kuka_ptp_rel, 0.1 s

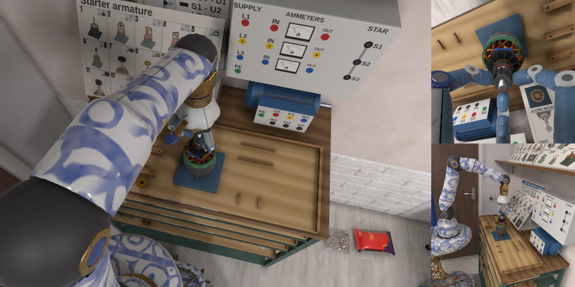R joints 16 8 8 103 -2 69 -48, 454 -66 210, 0 -1 -100, 76 65 -1, 28, tips 0 -22 133, 19 11 133, -19 11 132. Torso joints 506. Base. Camera 120 -158 797, 48 7 -87, 22 -97 4

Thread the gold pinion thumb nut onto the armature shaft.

PTP_REL {A1 -0.21, A2 -0.58, A3 0.12, A4 -0.82, A5 0.08, A6 1.39, A7 0.27}
GRIP(40.0)
SET_thumb({thumb_x 0.0, thumb_y -5.4, thumb_z 0.5})
SET_index({index_x 4.5, index_y 2.4, index_z 0.5})
SET_middle({middle_x -4.5, middle_y 2.4, middle_z 0.5})
